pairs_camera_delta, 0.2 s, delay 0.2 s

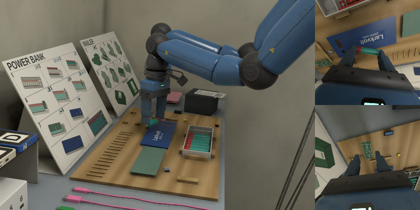R -3 -38 1408, -7 96 27, 97 13 -20, 46. L -14 38 1191, -7 96 28, -59 18 -79, 64. Base. Camera 435, 7 -96 -28

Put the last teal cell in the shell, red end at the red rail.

R: position x=+0 y=+0 z=+0 | L: position x=+64 y=+4 z=+4 rotation rx=+3.7 ry=-47.0 rz=-13.9 grip=-4 | base forward=+0 left=+0 turn_left=+0.0
